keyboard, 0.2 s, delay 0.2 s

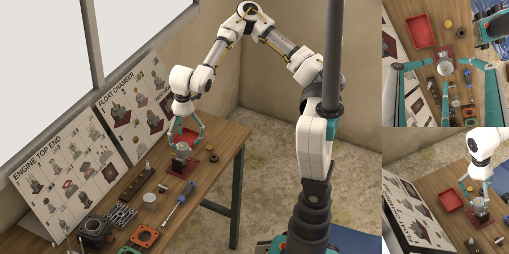R -44 1409 1554, 0 100 0, 28 0 -96, 78, tips 0 -45 200, 40 22 199, -40 23 199. Camera 1544, -1 65 76, 100 1 0

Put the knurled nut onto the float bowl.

> d31 f17 w29 q4
